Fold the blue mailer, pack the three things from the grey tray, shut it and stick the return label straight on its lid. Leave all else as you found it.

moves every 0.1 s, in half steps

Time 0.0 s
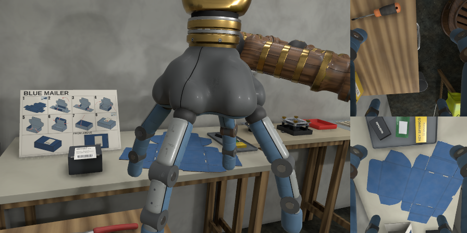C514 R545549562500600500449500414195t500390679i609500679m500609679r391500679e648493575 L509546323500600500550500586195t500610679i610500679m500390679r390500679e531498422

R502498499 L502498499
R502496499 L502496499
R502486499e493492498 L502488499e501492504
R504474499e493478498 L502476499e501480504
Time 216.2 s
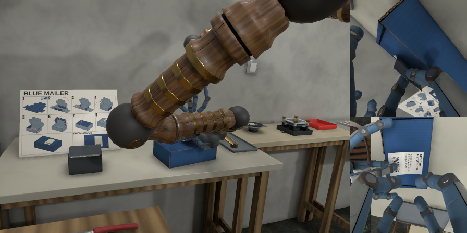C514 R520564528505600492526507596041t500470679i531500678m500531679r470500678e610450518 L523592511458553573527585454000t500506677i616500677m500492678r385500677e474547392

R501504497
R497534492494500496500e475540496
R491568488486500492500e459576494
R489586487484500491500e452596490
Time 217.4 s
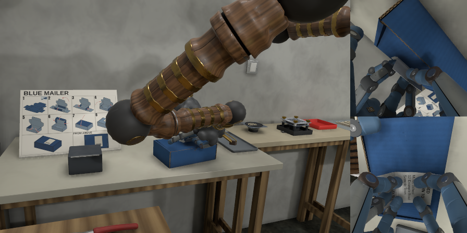C514 R516595523507599489527509596038t500470678i528498677m498528677r470500678e601475516 L523593512460559570530580449000t500507677i616500677m500492678r385500677e473545394

R508518493528500517500i503502502m503503502e526474514
R506516493517500511500t500499501e514496508
Ri504502503m504504503e505512502 L502498499t500488492m500521485
Rt500498501m504505502r499499501
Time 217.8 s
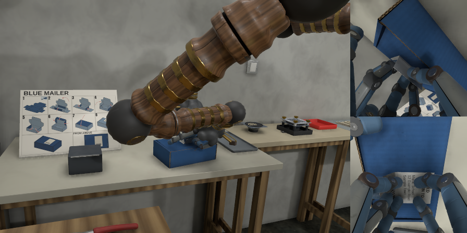C514 R517596523500600499526501596038t500470678i529499678m498528678r470500678e605470518 L522594512460560570530580448000t500509678i616500677m500494677r385500677e474545394

Rm504505503
Rt500498501i505503503m505506503 Lt500487492m500520486
Ri506503503
R504514499500500500500m505507503r499499501 L503494497t500490494m500515490
Rt500497501i507503503 L504490494t500497498m500505497
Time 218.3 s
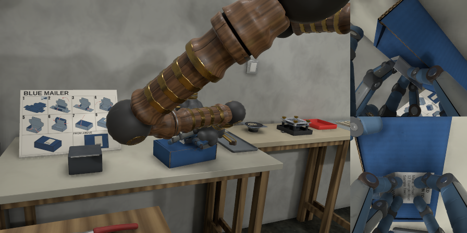C514 R516596523500600500526500597038t500470678i528499678m499528678r469500678e605469519 L522593512460560570530580448000t500510678i616500677m500494677r385500677e474545394

Rm504508503 L507484491t500501500m500499500
Ri508504504 L510484486t500500499m500498500
Rm503509504r499499502 L514488480t500498498m500496501
Ri509504504 L514490475t500495496m500496500
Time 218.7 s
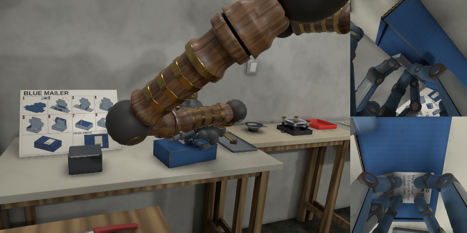C514 R517596523500600499526501597040t500469679i528499678m501529678r469499679e605469519 L523592511460559570529581449007t500520682i616500677m500493677r385500677e473545394

L518490474t500497495i506500497m500492501r494500497
Rt500499501i509504504m502509504r500502501 L521492471t500498495i516500491m500490501r482500491e499500496
Rt500500501i510503504m501509504r500503501 L524492466t500497494i517500491m500491502r480500489e499500496
Rr500504501 L525492463t500493494i516500490r484500490
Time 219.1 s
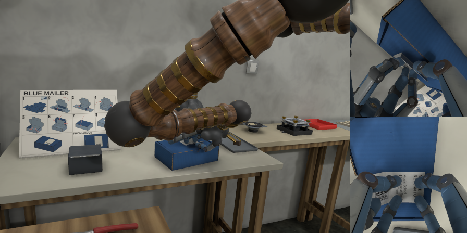C514 R516595522500600499526501597042t500467680i529501678m501529678r469498679e605469518 L525591506459558570529581449023t500526682i629500670m500484678r369500669e473546392

Rt500501500m501510504 L525492465t500491493i513500491r487500490
Ri511502504r500503500 L522494473t500489493i512500491r490500492
Rt500501499r499503500 L513494483t500488493r493500494
Rt500501500m502510504 Li504500496r496500497
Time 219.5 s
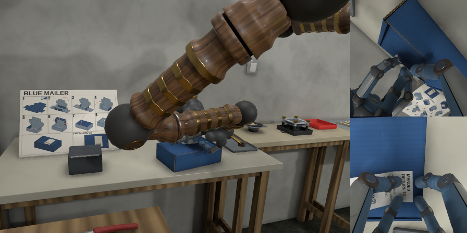C514 R516595522500600500526501597041t500469679i530501679m500530679r470500679e605469518 L529590501460559570529581449016t500517675i644500659m500482679r356500659e474547391

Rr499502500 Lt500497499r498500498
R503516503499500498500i510501504 Lt500499501i502500498
Rm501511504 Lt500501502i503500497
Rr499500500 Lt500502502i503500497
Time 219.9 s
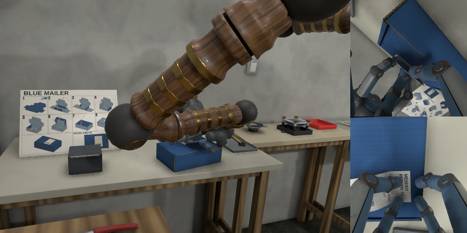C514 R516595522500600500526500597040t500470679i530501679m500530679r469502679e605469518 L529590501460559570529581449013t500515675i642500661m500482679r355500658e474547391

Ri511501504 Lt500503502i505500496
Rt500499499i511501503 Lt500503502i505500496
Rr500499500 Lt500503502
R504516500m501512504 Lt500503502
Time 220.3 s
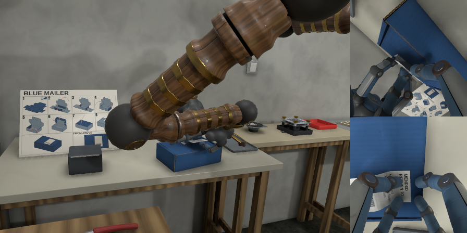C514 R516595523500600500526500597040t500469678i531500678m501529678r469501679e605469518 L529590501460559570530581449017t500518678i645500658m500482679r354500658e474547391

Ri511501504r500499500
Rm500513504
Rt500502500i500500501m499500501r504499499 L502500499t500501501
Rt500505498i494500498m499493498r508499497 L506500493
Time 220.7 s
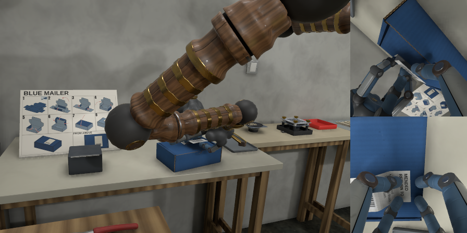C514 R516595523500600500526500597041t500469678i530500678m500530678r470501678e605469518 L529590501460559570530581449019t500521679i646500657m500482679r354500658e474547391

Rt500507497i490500496m500489496r511499495 L508500488
Rt500505498i492501497m501492497r507500497 L510500486t500499500
Rt500495503i506500503m500507503r493500503 L510500486
Rt500492504i510500505m500512505 L510498488
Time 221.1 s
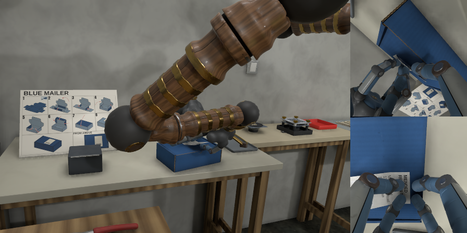C514 R516596523500600499526501597026t500475675i523500675m500521675r478500675e605470518 L530590499459559570530581449020t500522681i646500657m500482679r354500658e474548390

Rt500491505i512500506m500514506r490500504 L510498492t500498498
Rt500491504i512501505m500513505r491500503 Lt500498499
Rt500492504i512501505m499513505r492500503
Rt500492504i512501505m499513505r493500503
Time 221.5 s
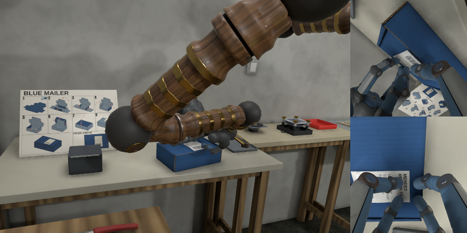C514 R516596523500600500526500597037t500471678i527500677m501528677r470500678e605470518 L531590498460559570529581449017t500519679i646500657m500482679r354500658e474548390

Ri512500505m499513505
Rt500493503i512500504 L500500500
Rt500493503i512500504 L500502500
Ri512500504m499511504
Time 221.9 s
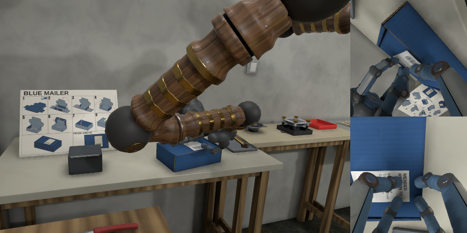C514 R516595523500600500526500597041t500469679i530500678m500530678r468500679e605469518 L531591498460559570529581449017t500519679i646500657m500482679r354500658e474548390

hold
Ri511501504
Rt500494502
R505508496r497500501 L496488484t500506500m500494500e489490493
R505490496m500510504 L491466452t500511500m500488500e474482476
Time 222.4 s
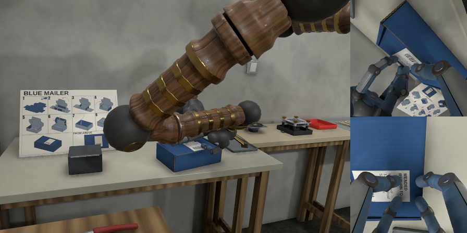C514 R517595523500600500526500597048t500465681i533501680m500534680r466500680e605469518 L530589496460559570530580449023t500522679i646500657m500479678r354500658e473547389

R509482484494500496500t500496501r499500501 L474452431505498502500t500515500m500484500e462474454
R518482463486498492500t500503499i503500501m500502501r503500499 L451452426511498507500t500517500m500482501e450464435
R527486452483496489500t500505498i493499498m500493498 L436456425512498508500t500517500m500481501e444454425
R528490449481496488500t500505498i491499497m500491497 L431460428512496508500t500518500m500481500e447448419
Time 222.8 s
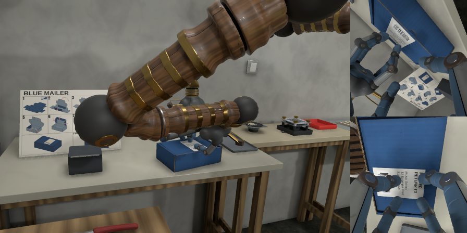C514 R521592515506599490524508597049t500467680i537500681m500536681r468500679e607468519 L519579480457553574527585455065t500543679i646500657m500458679r354500658e463539376

R527496452484498491500 L429460430514496510500t500517500m500481500e452444416
R525504457490498495500i496500498 L428460431514496510500t500517500m500482500e455438412
R520512467500498500500 L446470445511496507500t500513500m500486500e470452430
R514518480514500508500 L476486475
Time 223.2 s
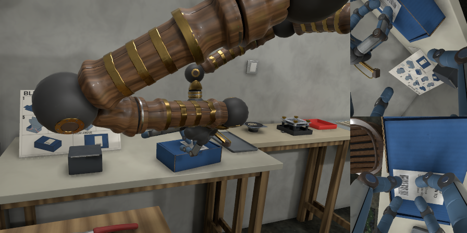C514 R525594506508599487523511597043t500469679i531500679m500532679r468500679e608469520 L505571467453543577523590463105t500563679i646500657m500438679r354500658e453527357

R510520488525500514500e504478500 L498496494501498502500
R510520492527500516500e510486503
R506514493520500514500e510502505
Re505508502
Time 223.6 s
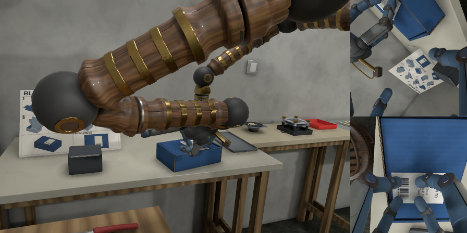C514 R526596505498600504523497597041t500470678i531500678m500531679r469501679e610464520 L505571467453543577523590463109t500564679i646500657m500436679r354500658e453527357

Rm501500500
Rr500499500
hold
hold
hold
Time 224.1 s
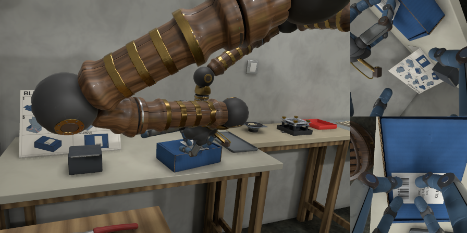C514 R526596505498600503523497597041t500470678i531500679m500531679r469501678e610464520 L505571467452543577523590463109t500564679i646500657m500436679r354500658e453527357

Rr500498501
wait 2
Rt500498501i500500501
hold
Rm501500501
hold
R503496501500500500500t500492501i507500500m501507500r493498501
R503470501497500499500t500484501i515501500m501514500r486498501
R505444502495500498500t500482500i518500500m500518500r482500500
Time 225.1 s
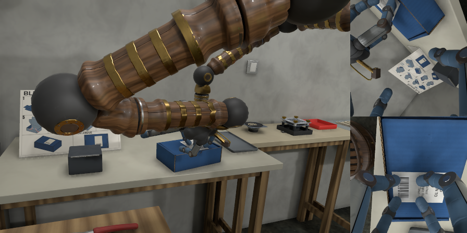C514 R526594505499600502523498597055t500461680i536500679m501536679r463499679e611463521 L505571467452543577523590463109t500564679i646500657m500436679r354500658e453528357

R514430503496498500500t500484499i518500500m499518500r483501499e526464507 L504496499
R533434509494492502500t500486499i517500500m499517500r483501499e545460513
R554438519494488507500t500485500i517500500m500517500r483501500e572464520
R571444525495486508500m500512500e591464522
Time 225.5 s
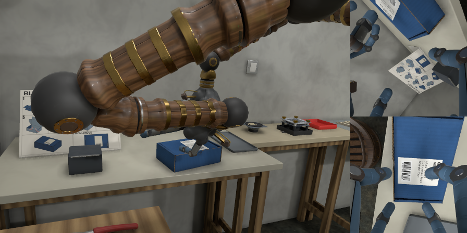C514 R532579508497600499518502598097t500441679i558500679m500558679r442500679e622454524 L505571467452543577523590463109t500564679i646500657m500436679r354500658e453527357

R574444526495484508500e599466519
R573446524495484510500e601472514
R573446524495484510500e603474509
R573446524495484508500e604478504
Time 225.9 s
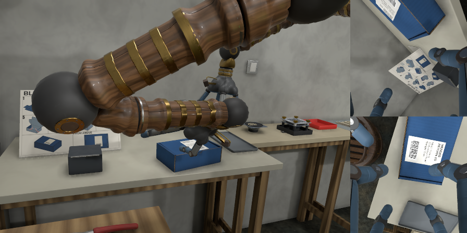C514 R547567513489599495505506600109t500435679i564500679m500564679r436500679e645445526 L505571468453543577523590463109t500564679i646500657m500436679r354500658e453527356

R573444524495484508500e604482500
R556458518496488506500e578492499
R528482507497496503500e534504500
Re503506501
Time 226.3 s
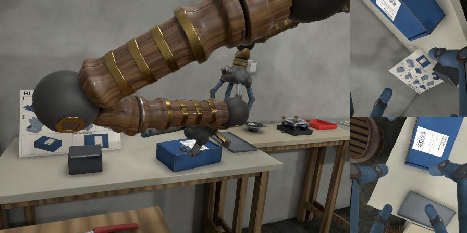C514 R559559517485598491496508600109t500435679i564500679m500564679r436500679e662442526 L505571467452543577523590463109t500564679i646500657m500436679r354500658e453527356

hold
hold
R502498499
hold
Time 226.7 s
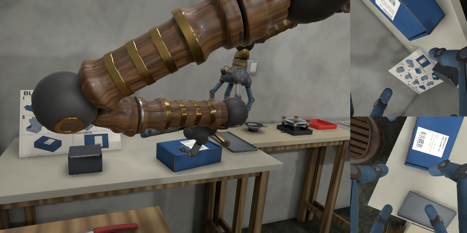C514 R558559517485598491496509600109t500435679i564500679m500564679r436500679e662442526 L505571468452543577523590463109t500564679i646500657m500436679r354500658e453527357

hold
hold
hold
hold
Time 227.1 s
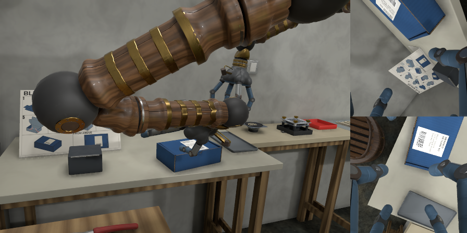C514 R558559517485598491496509600109t500435679i564500679m500564679r436500679e662442526 L505571468452543577523590463109t500564679i646500657m500436679r354500658e453527357

hold
hold
hold
hold
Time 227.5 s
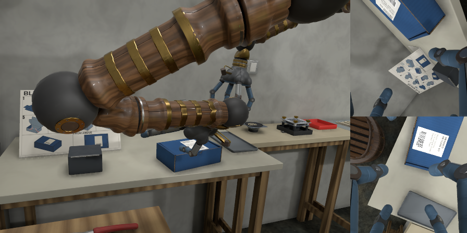C514 R558559517485598491496509600109t500435679i564500679m500564679r436500679e662442526 L505571468452543577523590463109t500564679i646500657m500436679r354500658e453527357

hold
hold
hold
hold
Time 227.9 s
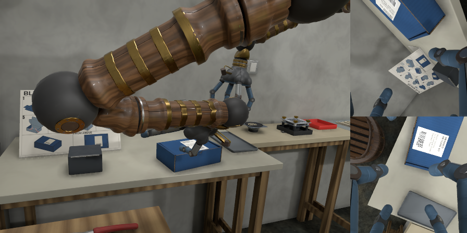C514 R558559517485598491496509600109t500435679i564500679m500564679r436500679e662442526 L505571468452543577523590463109t500564679i646500657m500436679r354500658e453527357

done
